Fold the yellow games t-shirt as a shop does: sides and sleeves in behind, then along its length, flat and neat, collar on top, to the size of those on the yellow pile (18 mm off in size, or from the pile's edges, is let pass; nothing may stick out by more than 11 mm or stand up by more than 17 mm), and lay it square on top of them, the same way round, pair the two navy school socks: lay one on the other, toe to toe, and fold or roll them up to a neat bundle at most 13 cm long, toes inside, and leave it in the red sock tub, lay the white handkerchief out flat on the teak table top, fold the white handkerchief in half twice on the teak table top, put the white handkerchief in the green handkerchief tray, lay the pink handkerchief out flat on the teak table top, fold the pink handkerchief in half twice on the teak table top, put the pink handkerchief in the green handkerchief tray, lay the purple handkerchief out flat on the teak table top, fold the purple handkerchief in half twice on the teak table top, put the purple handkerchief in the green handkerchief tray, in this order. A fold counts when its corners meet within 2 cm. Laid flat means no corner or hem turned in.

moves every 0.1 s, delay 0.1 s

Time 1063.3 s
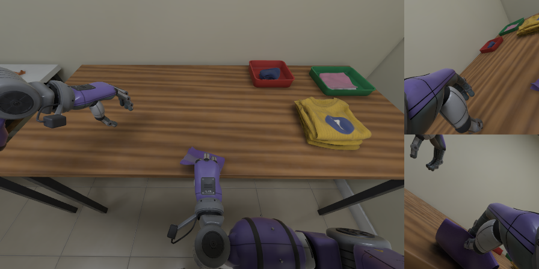C552 R500608308501569573500427569000t517539625i521554627m504552626r488543619e575597250 L439582333512597519451523416049t515485624i521421625m503420626r487420622e380556243 E500552

R504475520496501500500e499493516
R506475520496501500500e500493516
R508475520496501500500e502492517
R511476519494501501500t505546472
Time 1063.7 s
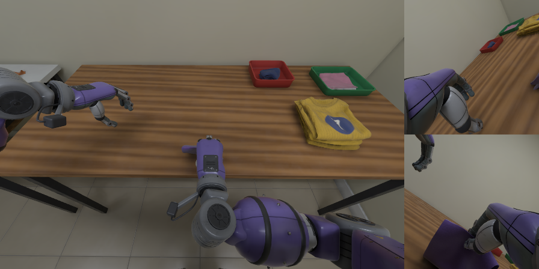C552 R501598315501573568501432573000t517539625i521554627m504552626r488543619e575594256 L439582333511597519451522416049t515485624i521421625m503420626r487420622e380556243 E500552

R514477518493502501500
R518478517491502500500
R522478518490503500500
R525479519490503501500e510484517
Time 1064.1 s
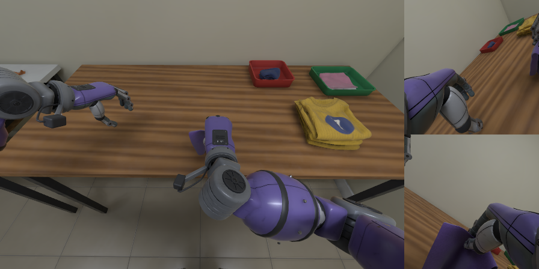C552 R507588323502580560503440580000t517539625i521554627m504552626r488543619e576590262 L439582333512597519451523416049t515485624i521421625m503420626r487420622e380556243 E500552

R528480519490503501500
R530481519489503501500
R531482517489503501500
R532484516490503501500
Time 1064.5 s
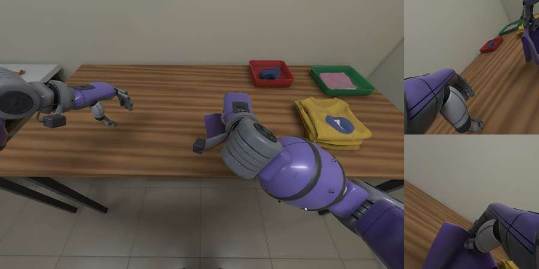C552 R519580330503588547508453588000t517539625i522554627m504552626r488543619e581584269 L439582333512597519451523416049t515485624i521421625m503420626r487420622e380556243 E500552

R531486515490503500500e515482508
R531487514491503500500
R530488512492503501500
R530490510492504502500
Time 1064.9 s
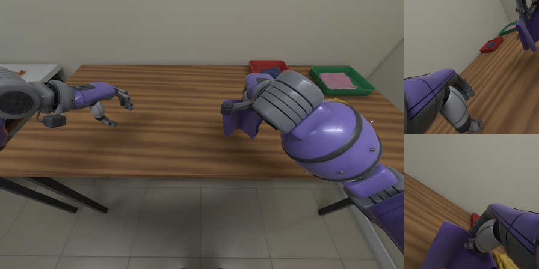C552 R532574336504594534512466593000t517539625i522554627m504552626r488543619e587576272 L439582333512597519451523416049t515485624i521421625m503420626r487420622e380556243 E500552

R529490509492504501500
R529492508493503501500
R529492507494503501500
R528493506494503501500
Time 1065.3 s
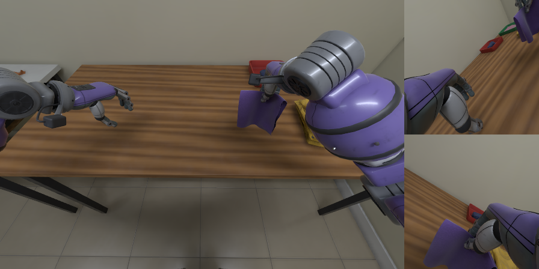C552 R545570340504597522517477596000t517540625i522554627m504552626r488543619e592572272 L439582333512597519451523416049t515485624i521421625m503420626r487420622e380556243 E500552

R526493506494503501500
R525494505494503501500
R525495504494503501500
R524496503495503501500e510490498
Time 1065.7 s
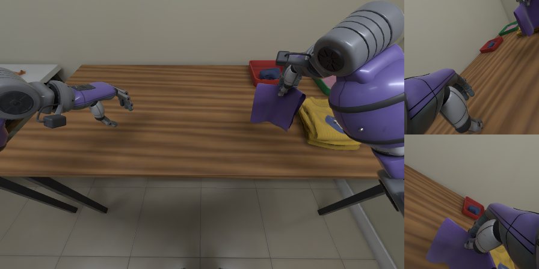C552 R556567342503599513522486597000t517540625i522554627m504552626r488543619e595568272 L439582333512597519451523416049t515485624i521421625m503420626r487420622e380556243 E500552

R522497503496503501500
R520497503496502501500
R518497502496502501500
R517498501496502500500
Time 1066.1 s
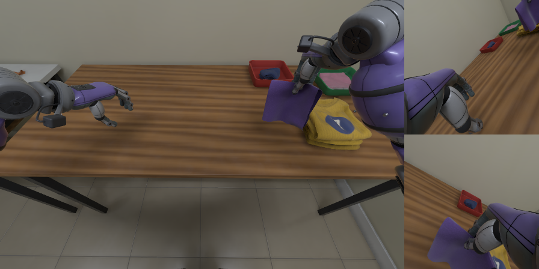C552 R566566343501600506525494597000t517540625i522554627m504552626r488543619e599564271 L439582333512597519451523416049t515485624i521421625m503420626r487420622e380556243 E500552

R514499501497501500500
R508499501
hold
hold
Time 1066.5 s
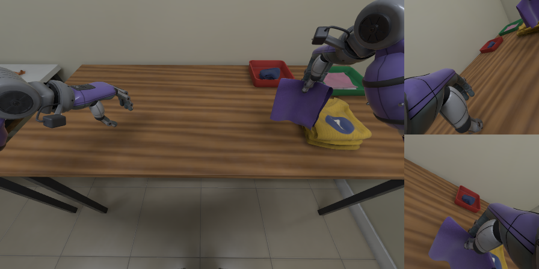C552 R571565343501600502527498596000t517540625i522554627m504552626r488543619e601562270 L439582333512597519451522416049t515485624i521421625m503420626r487420622e380556243 E500552

hold
hold
hold
hold
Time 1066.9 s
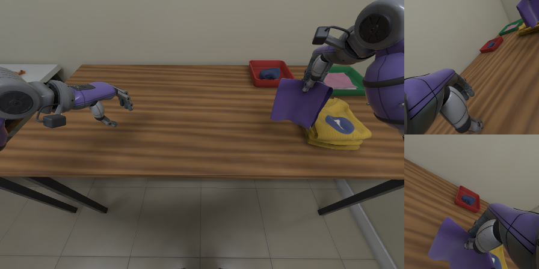C552 R571565343501600502527498596000t517540625i522554627m504552626r488543619e601562270 L439582333511597519451522416049t515485624i521421625m503420626r487420622e380556243 E500552

B500499500
B500497501
B501494502
B501492503
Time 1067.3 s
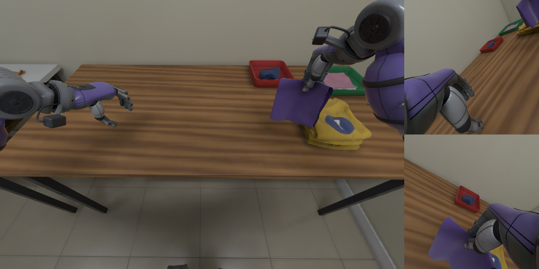C552 R572565343501600502527498596000t517540625i522554627m504552626r488543619e601562270 L439582333512597519451523416049t515485624i521421625m503420626r487420622e380556243 E500552

B501490503
B501487504
B502485505
B502482506
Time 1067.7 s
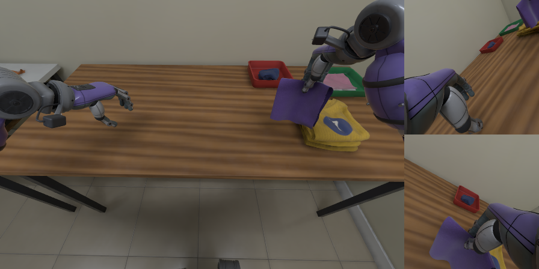C552 R572565343501600502527498596000t517540625i522554627m504552626r488543619e601562270 L439582333512597519451523416049t515485624i521421625m503420626r487420622e380556243 E500552

B502481506
B502478507
B502477507
B503474508
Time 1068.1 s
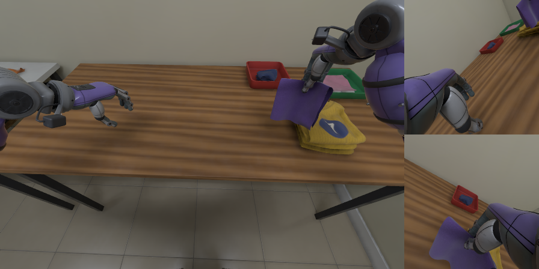C552 R571565343501600502527498596000t517540625i522554627m504552626r488543619e601562270 L439582333512597519451523416049t515485624i521421625m503420626r487420622e380556243 E500552

B503472509
B503470510
B504470510
B504468510
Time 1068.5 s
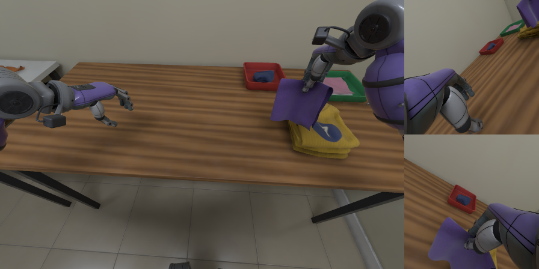C552 R571565343501600502527498596000t517540625i522554627m504552626r488543619e601562270 L439582333512597519451522416049t515485624i521421625m503420626r487420622e380556243 E500552

B504466511
B504465511
B504463512
B504462512
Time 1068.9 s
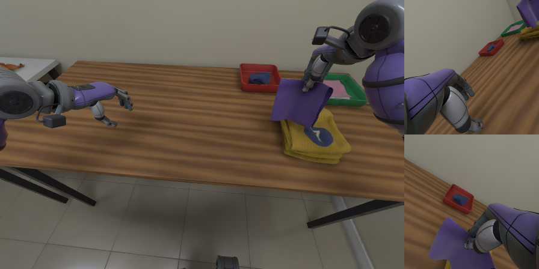C552 R571565343501600502527498596000t517540625i522554627m504552626r488543619e601562270 L439582333512597519451523416049t515485624i521421625m503420626r487420622e380556243 E500552

B504462512
B505460513
B505461513
B505460513
